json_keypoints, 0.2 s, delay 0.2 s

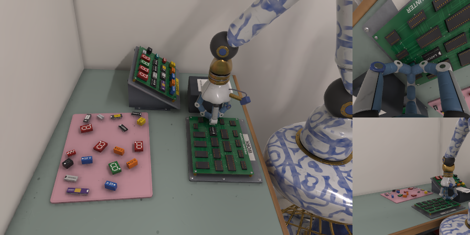R 383 -90 27, 0 -1 -100, 89 46 0, 0, tips 0 -8 128, 6 4 128, -7 4 129. Base. Camera 524 604 594, -3 -78 -63, -100 0 6
{"arm": {"points": [382.9, -89.1, 146.8, 373.9, -94.5, 26.8, 391.7, -85.3, 26.7], "thumb": [0.0, -8.4, 128.3], "index": [6.1, 3.8, 128.0], "middle": [-7.3, 4.0, 128.6]}, "base": [0.0, 0.0, 0.000]}

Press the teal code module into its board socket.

{"arm": {"points": [382.7, -89.3, 146.8, 373.0, -94.3, 26.9, 390.8, -85.1, 26.7], "thumb": [0.0, -9.4, 130.5], "index": [6.4, 4.1, 129.7], "middle": [-6.1, 3.4, 129.3]}, "base": [0.2, 0.0, 0.000]}
